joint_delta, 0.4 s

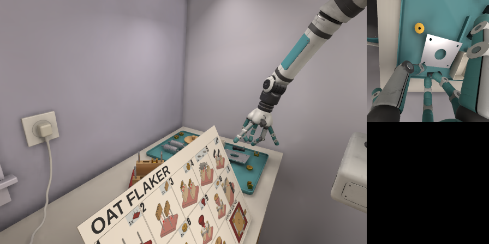R joints 17 20 129 23 25 -9, 486 -88 875, 18 12 -98, 87 -47 10, 21, tips 0 -18 147, 113 -36 129, 11 15 147, -11 15 147, -113 -37 129. Torso joints 661. Base. Camera 166 722 1259, 62 -70 -36, -73 -68 4

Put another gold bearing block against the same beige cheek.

R497503496419501268500t500500500i500500500m500500500r500501500l500501500 B500500500
